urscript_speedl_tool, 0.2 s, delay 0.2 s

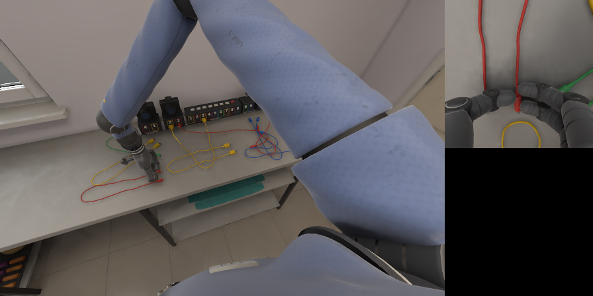R -322 705 455, 9 100 4, -32 0 95, 4, tips 0 -16 158, 15 7 160, -15 13 160. Base. Head -19 49. Camera 709, 0 76 66, 100 0 0

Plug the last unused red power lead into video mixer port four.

speedl(in_tool([-0.004, 0.000, -0.025, 0.00, 0.00, 0.00]), a=5)
rq_move(255)
set_thumb([0.000, 0.000, 0.000])
set_index([0.000, 0.000, 0.000])
set_middle([0.000, 0.000, 0.000])
set_base([0.000, 0.000, 0.00])
set_head([0.00, 0.00])
